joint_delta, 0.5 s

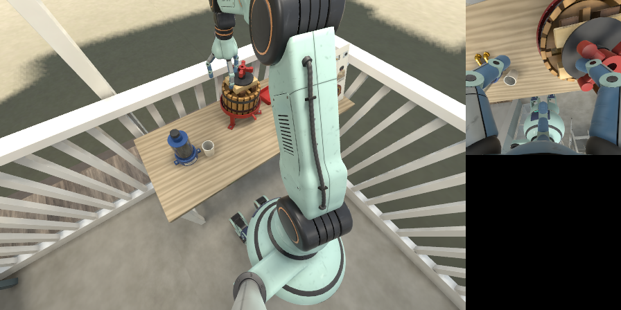R joints 13 28 70 3 73 117, 549 -124 288, -1 1 -100, -65 -76 0, 107, tips 0 -62 147, 50 33 147, -54 31 147. Torso joints 246. Base. Camera 28 176 714, 39 -25 -89, -54 -84 0

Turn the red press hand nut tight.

R503516474502509495501t500500500i505497499m500500499 B500500500
